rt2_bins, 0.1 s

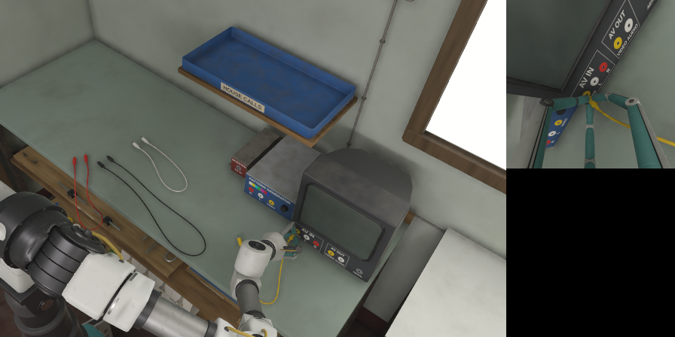R 632 -388 43, 81 -1 -59, -59 1 -81, 7, tips 0 -8 198, 10 4 199, -10 4 198. Base. Camera -183 -690 1283, 58 34 -74, 57 -81 8

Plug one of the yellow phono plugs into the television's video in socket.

0 129 128 128 128 128 128 255 128 128 128 128 128 128 128 128 128 128 128 128
